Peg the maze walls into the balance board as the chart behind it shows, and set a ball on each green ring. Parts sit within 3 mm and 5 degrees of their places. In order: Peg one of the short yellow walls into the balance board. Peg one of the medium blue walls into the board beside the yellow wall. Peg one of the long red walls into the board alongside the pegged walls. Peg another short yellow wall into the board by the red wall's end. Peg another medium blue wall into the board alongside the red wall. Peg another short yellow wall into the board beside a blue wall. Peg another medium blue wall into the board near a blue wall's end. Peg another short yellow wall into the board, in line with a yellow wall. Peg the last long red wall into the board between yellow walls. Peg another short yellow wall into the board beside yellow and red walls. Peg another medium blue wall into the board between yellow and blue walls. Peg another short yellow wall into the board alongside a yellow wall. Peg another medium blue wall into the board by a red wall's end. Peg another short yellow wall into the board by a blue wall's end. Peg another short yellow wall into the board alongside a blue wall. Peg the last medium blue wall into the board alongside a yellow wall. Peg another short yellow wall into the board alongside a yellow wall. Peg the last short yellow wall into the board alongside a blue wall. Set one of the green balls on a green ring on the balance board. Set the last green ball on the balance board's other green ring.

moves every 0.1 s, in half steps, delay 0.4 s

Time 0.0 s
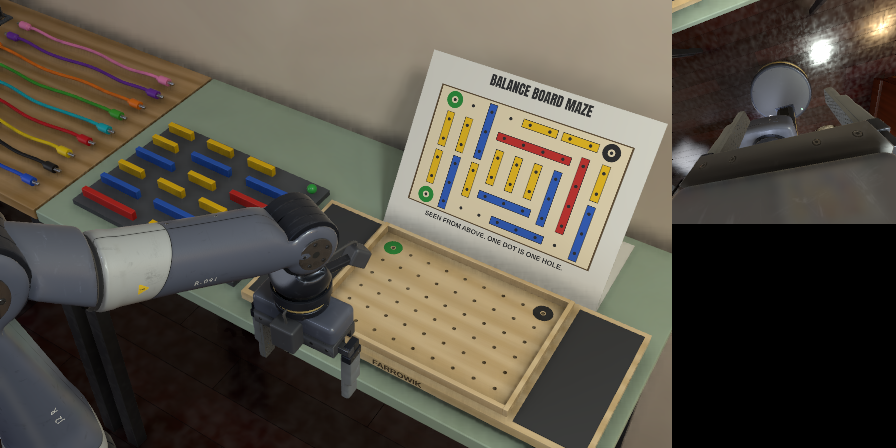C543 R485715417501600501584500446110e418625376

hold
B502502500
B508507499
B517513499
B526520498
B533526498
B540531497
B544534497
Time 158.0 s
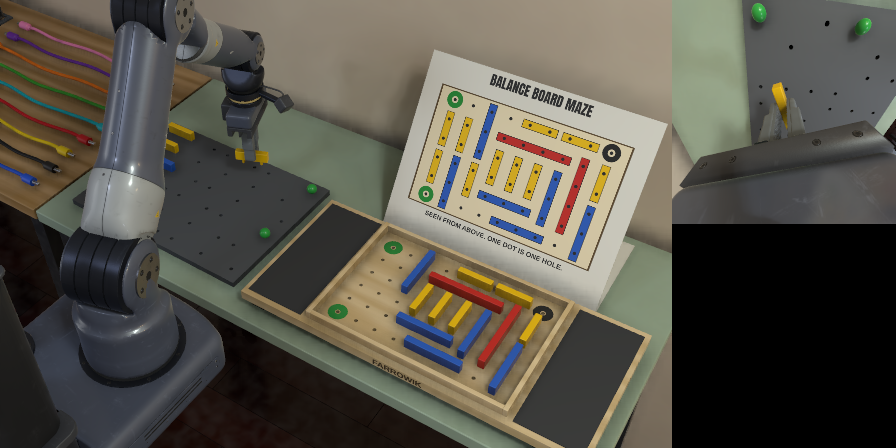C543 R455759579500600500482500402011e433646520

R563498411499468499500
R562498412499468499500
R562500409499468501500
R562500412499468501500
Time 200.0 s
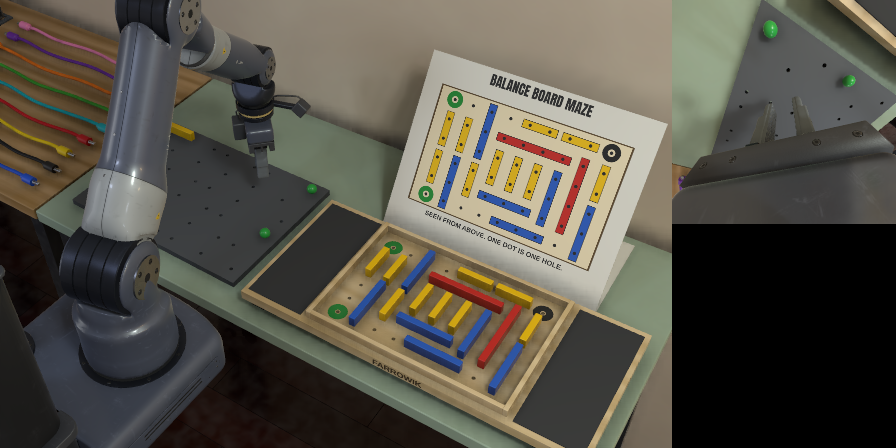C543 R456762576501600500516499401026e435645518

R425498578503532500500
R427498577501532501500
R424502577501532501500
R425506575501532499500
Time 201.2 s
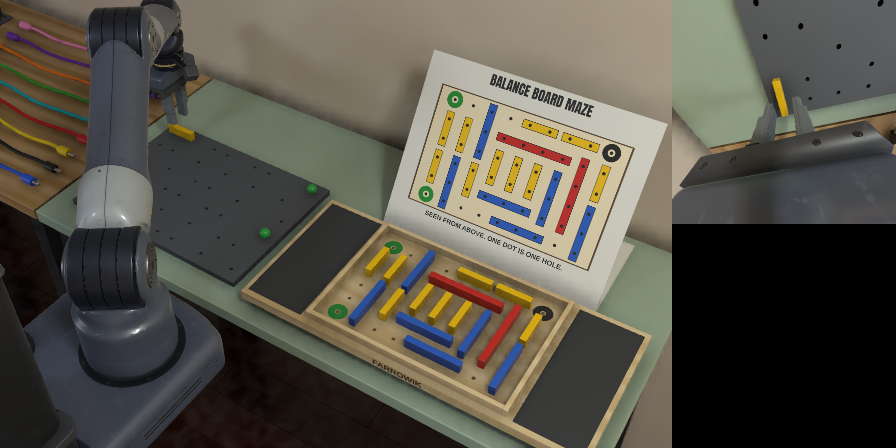C543 R411766623500600499448500415026e413675546

R500498497
hold
hold
R501498496
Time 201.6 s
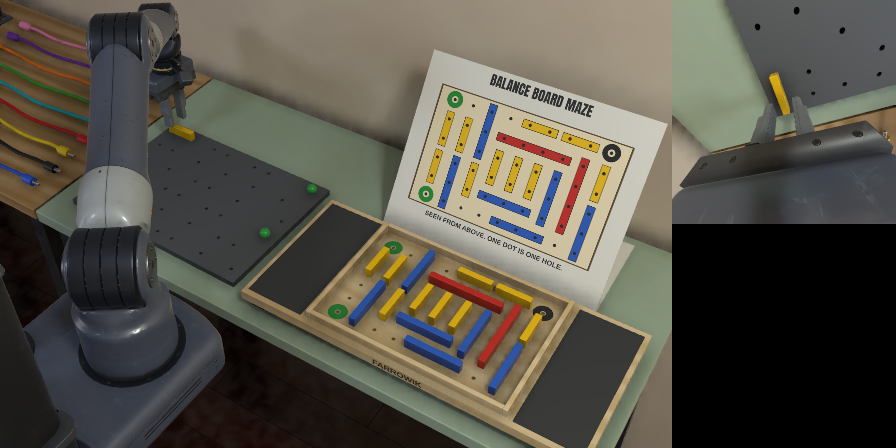C543 R409769625500600500441500419026e412677547

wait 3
R506502497
R511508494500498500500
R511512494
R506512497
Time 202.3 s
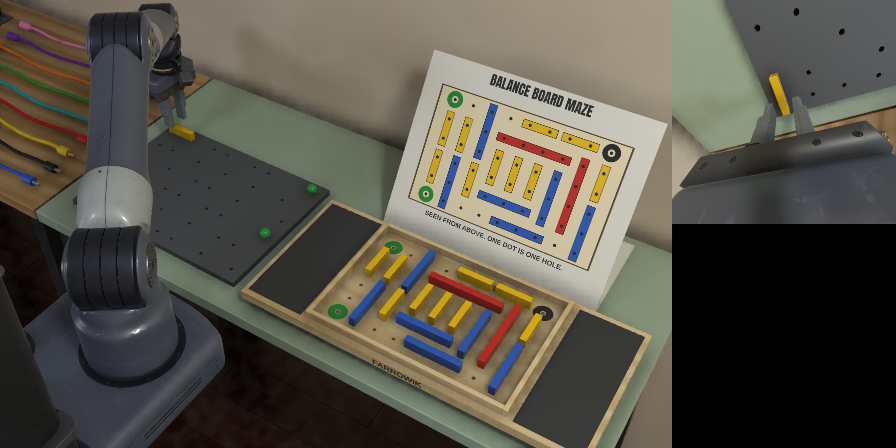C543 R409769625500600500442500419026e412677547

R503522497
R503528497
R500518497
hold
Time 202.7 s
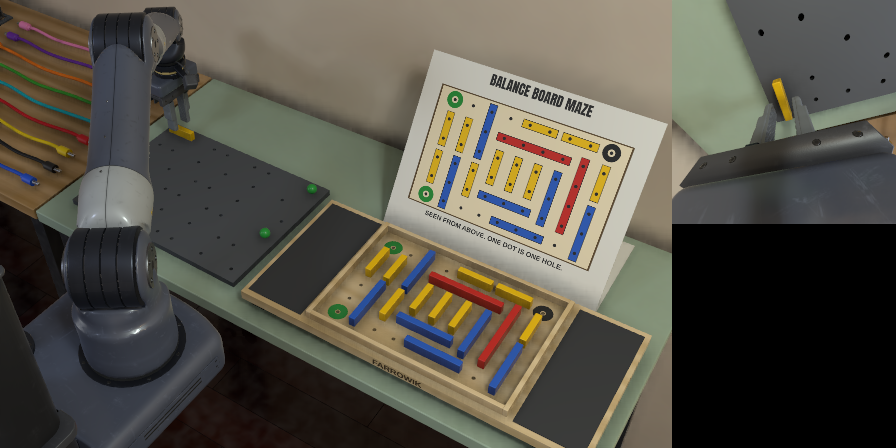C543 R411771624500600500442500418026e413677547

R500498497
R501498499500500500474
hold
hold
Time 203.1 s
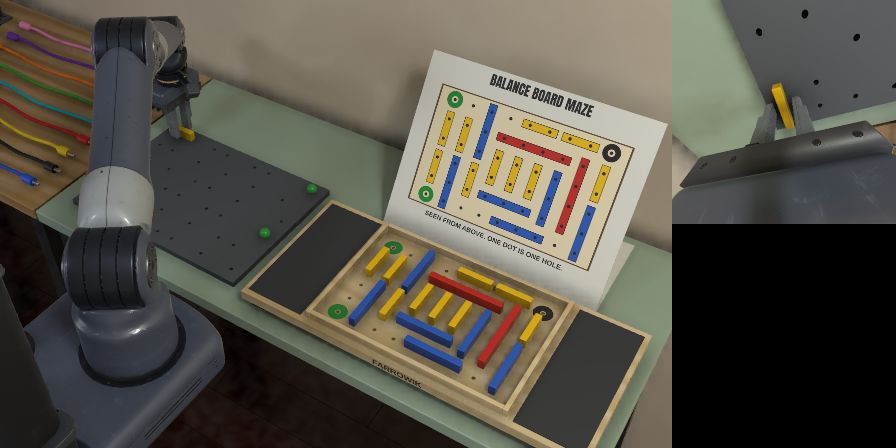C543 R411776624500600500442500418026e413679548

hold
R500496497
R500480497
R501462496
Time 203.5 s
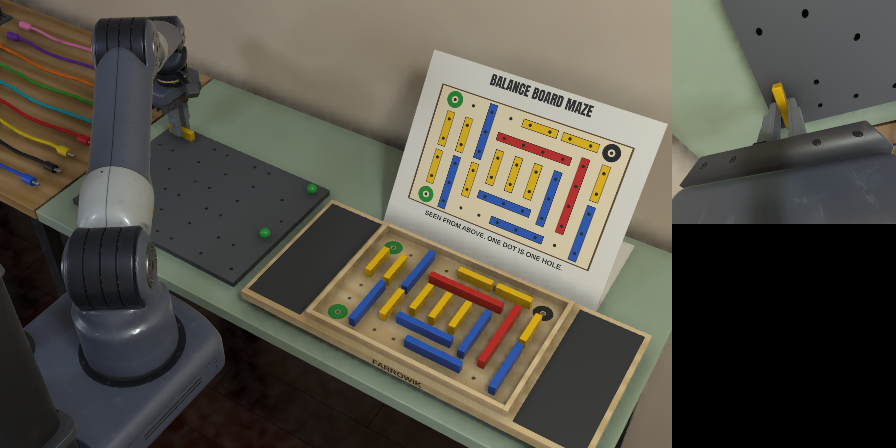C543 R412776624500600500442500418011e413680548

R507450490500494500500
R514444480500486500500
R529444459500480500500
R544450439500474500500
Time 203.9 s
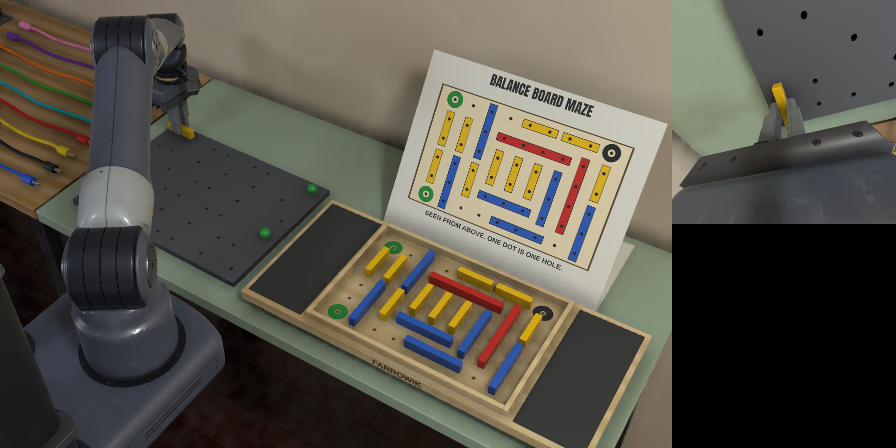C543 R411774624500600500442500418011e413679548

R556470423499470501500
R562486415499470501500
R565496412500470500500
R563496413500470500500
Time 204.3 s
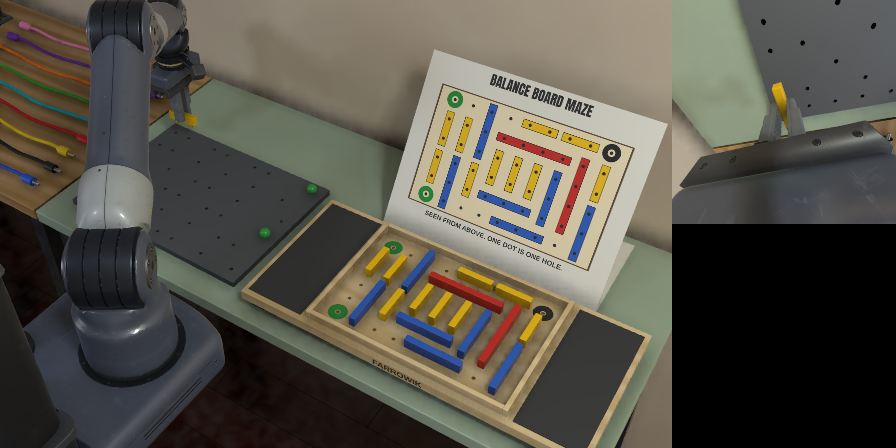C543 R415763620500600500450501413011e415669543

R563498411500472500500
R563498413499472499500
R563498413497470500500
R565498412499470501500
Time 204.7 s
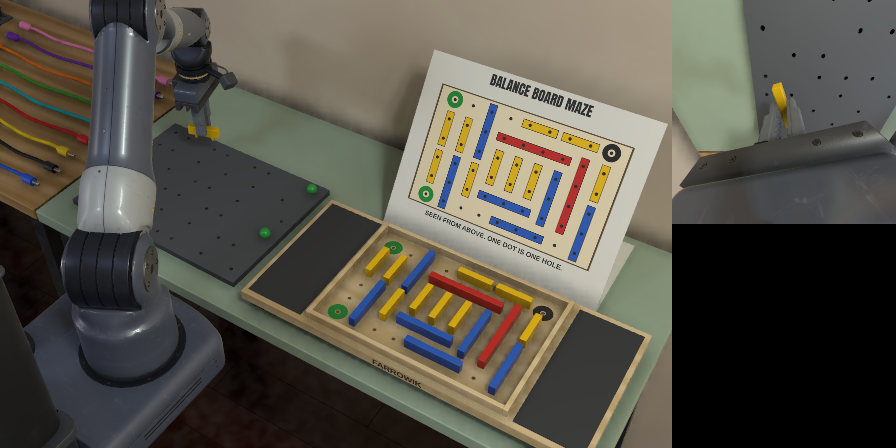C543 R430759600500600501474501403011e421655532

R563498413500470500500
R562498415500470500500
R563498413500472500500
R563498413500472500500
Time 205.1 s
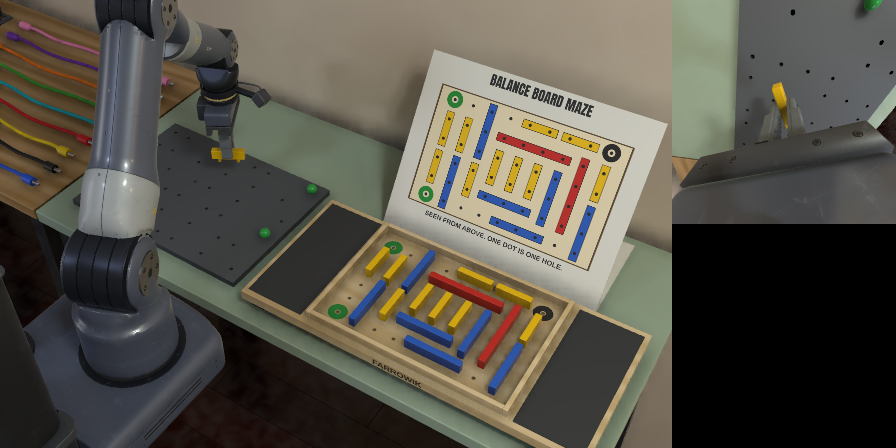C543 R442759584500600500493500400011e428646521

R562498415499470499500
R563498413499470499500
R563498413500470500500
R563498413500470500500
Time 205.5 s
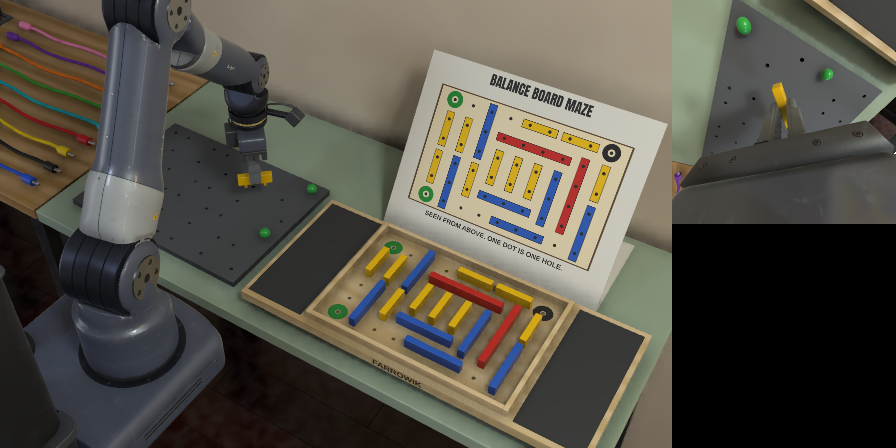C543 R456759564500600501516501401011e434640510

R562500415499470499500
R562500415499470499500
R565498415499470501500
R563498416499472501500
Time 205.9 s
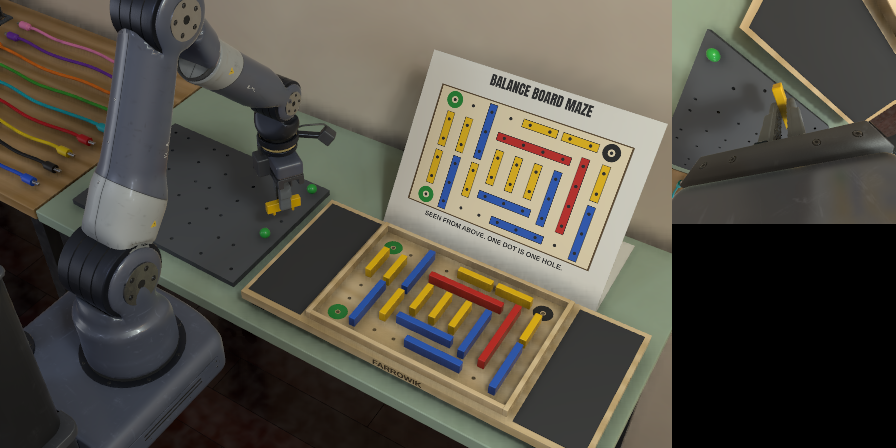C543 R472759543500600501540501409011e439636500

R563500416499472499500
R563500416500470497500
R555502428500470500500
R545504440500470500500
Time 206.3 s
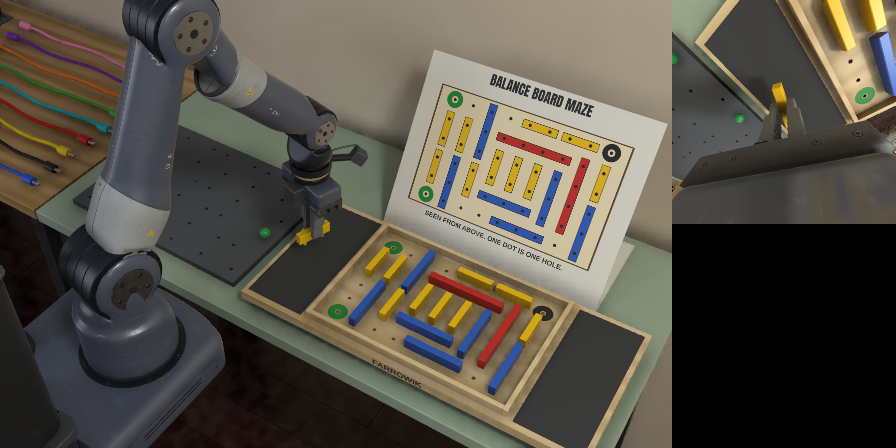C543 R486759524499600500560501420011e445635492

R532508459499476499500
R520512474499484499500
R508508489500490500500
hold
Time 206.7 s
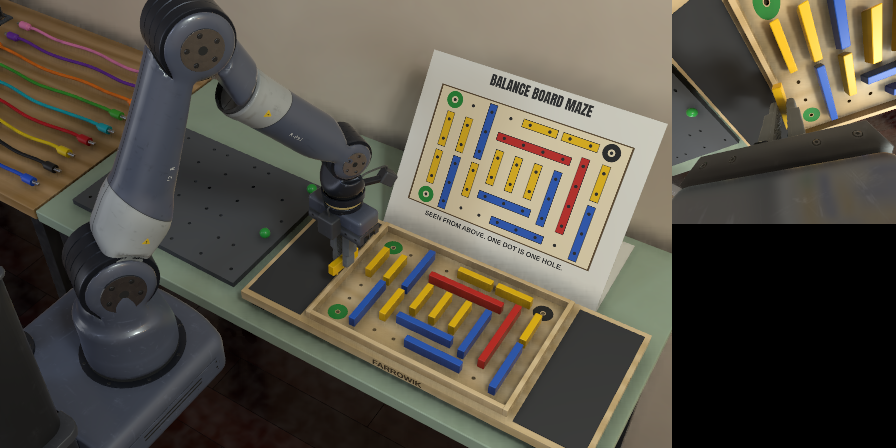C543 R498760508500600500576501435011e451635484

hold
hold
hold
hold
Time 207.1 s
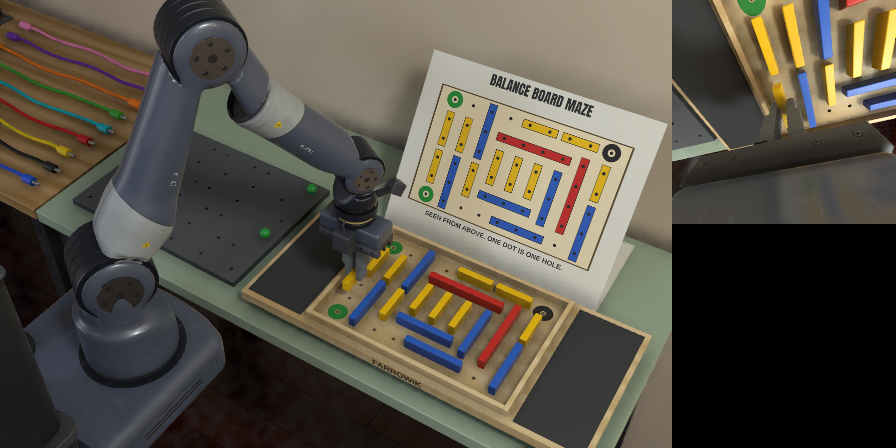C543 R502762503500600500583500444011e455636482

R500500500
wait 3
R499514501
R497528500
R499530499
R500524497
R499522499
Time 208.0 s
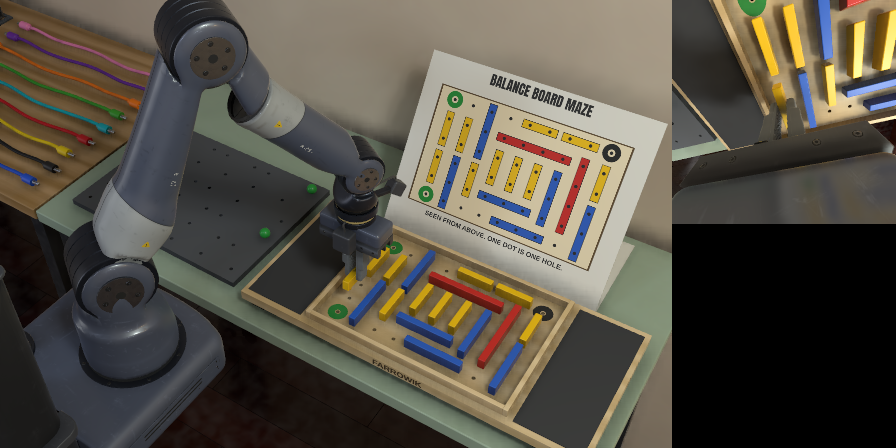C543 R502762503500600500583500444011e455636482

R499518499
R500510500
hold
hold
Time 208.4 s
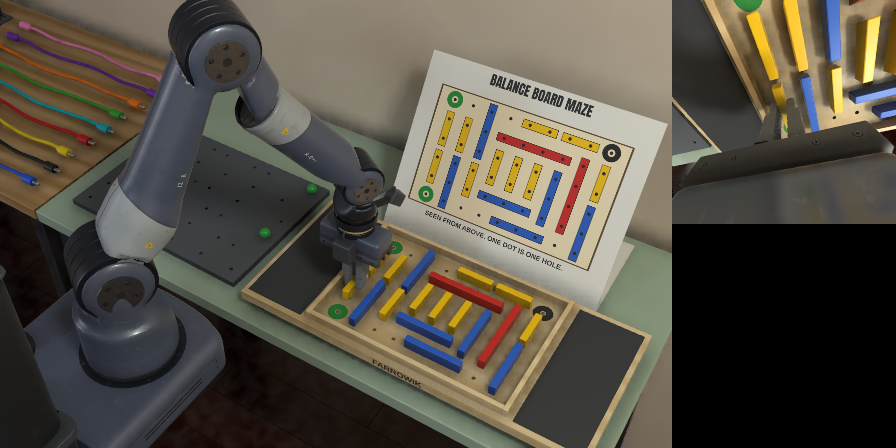C543 R502768503500600500583500444011e459639484

R500500500
hold
hold
hold
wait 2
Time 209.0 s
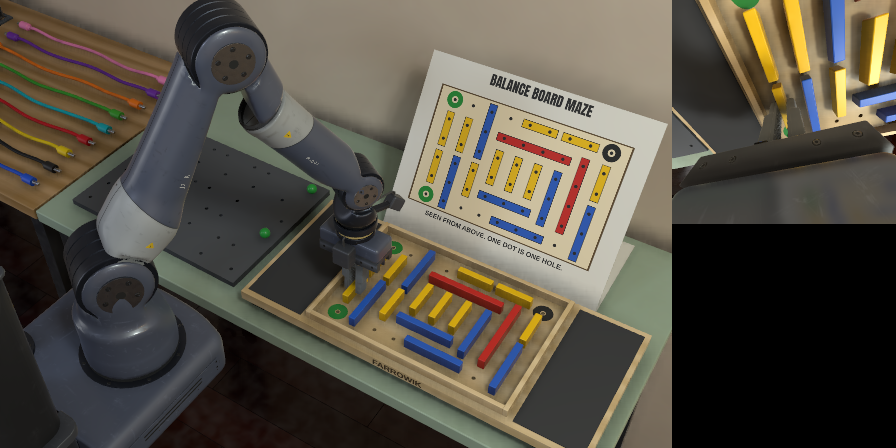C543 R502770503500600500583500444011e460640485

hold
hold
R500500500500500500510
R500500500500500500508
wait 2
R499494499
R499476499
R496462504
R482464518
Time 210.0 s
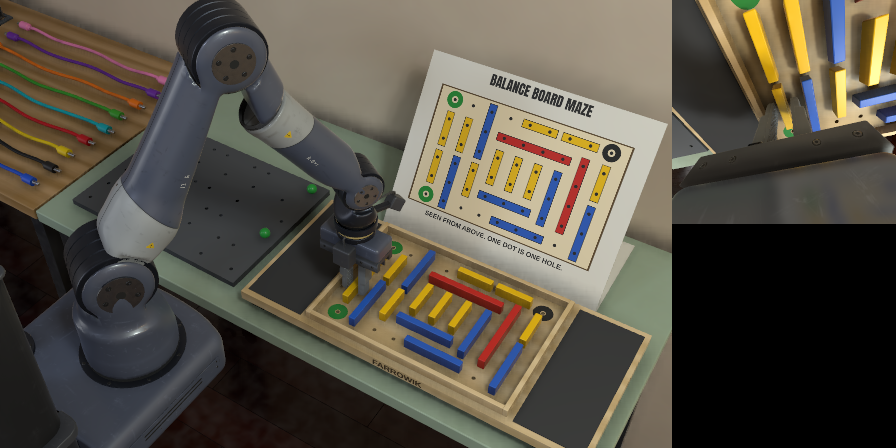C543 R502770503500600500583500444021e460640485

R466474534500500500515
R449486551
R441496563
R434498570
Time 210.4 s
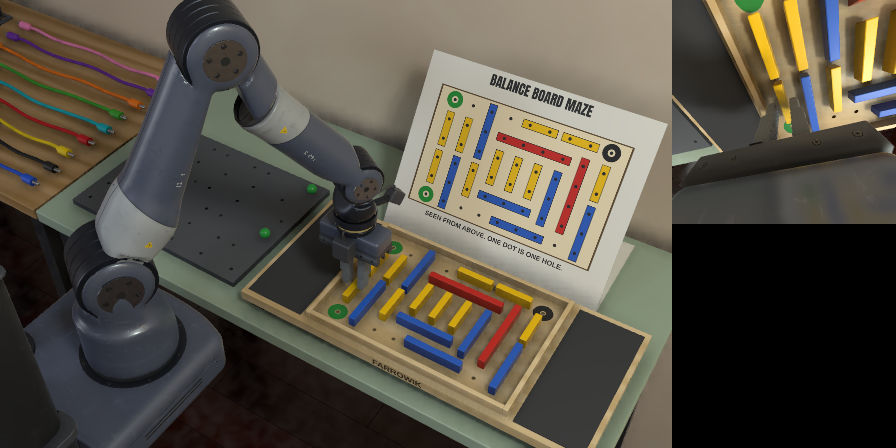C543 R502765503500600500583500444019e457638484

R430498571
R430500571
R428502573500500500500
R431506572
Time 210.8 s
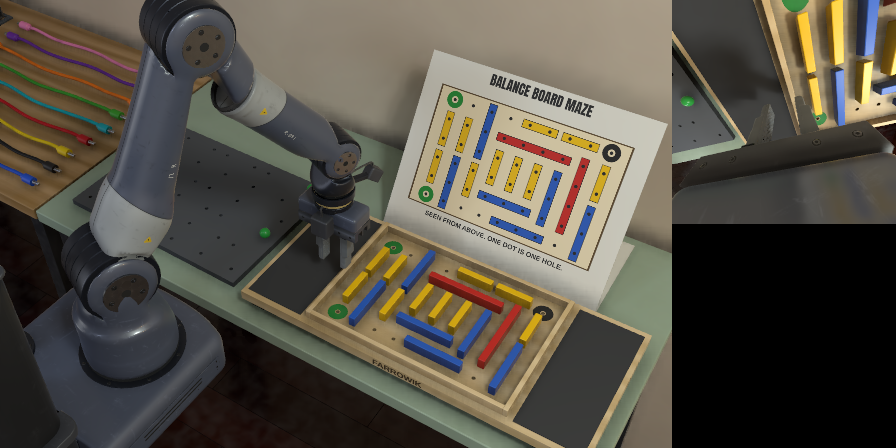C543 R493762512500600500583500444033e450635487

R434512570
R444522557
R459528541
R476530527
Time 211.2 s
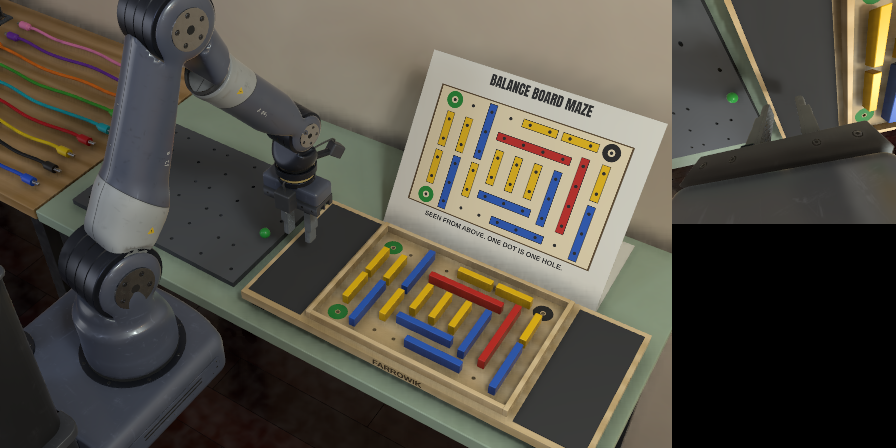C543 R478762528500600500583500444034e442635494

R487524513
R496514504
hold
hold
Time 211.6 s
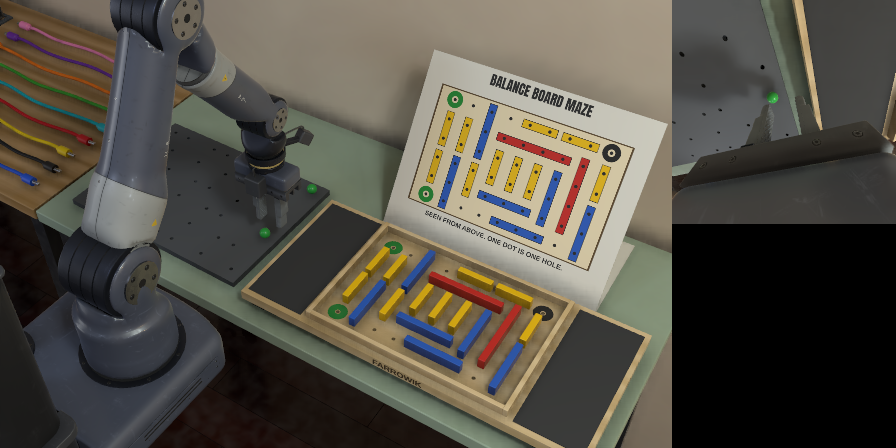C543 R464766543500600499583499444034e439638503

hold
hold
R500498497
R501498496
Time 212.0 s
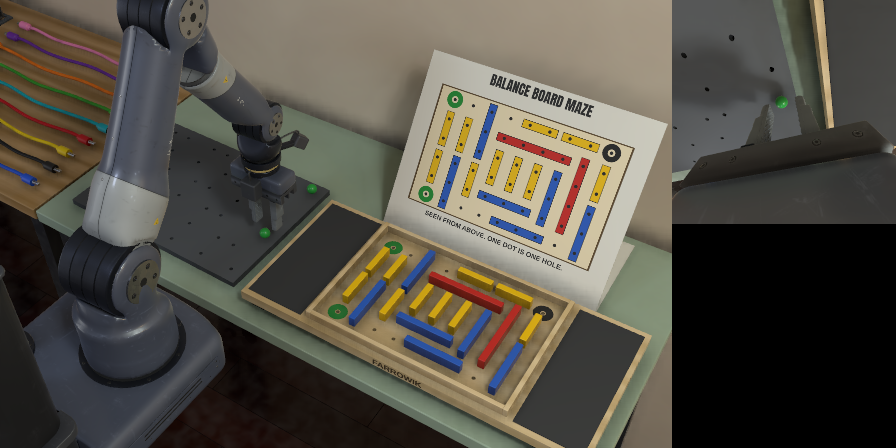C543 R462770545500600500583500444034e440639507

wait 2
R499502499
R494512500
R490524501
R490532501
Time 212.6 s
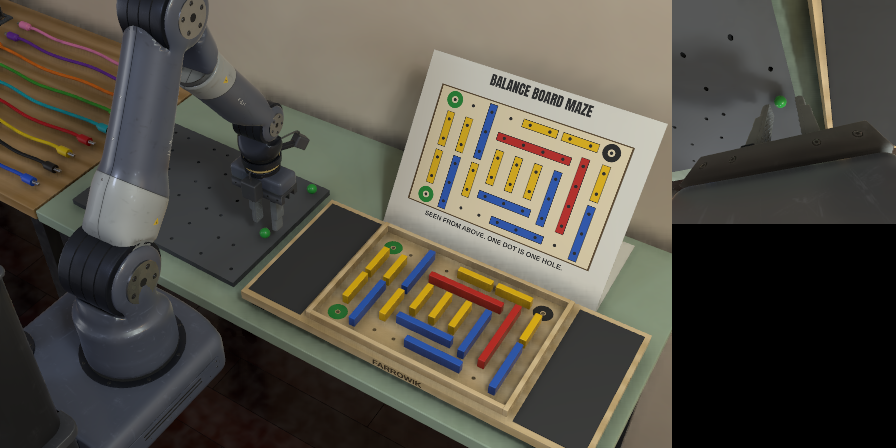C543 R462770544500600500583500444034e440639507

R496534499
R500522497
R501506499
hold
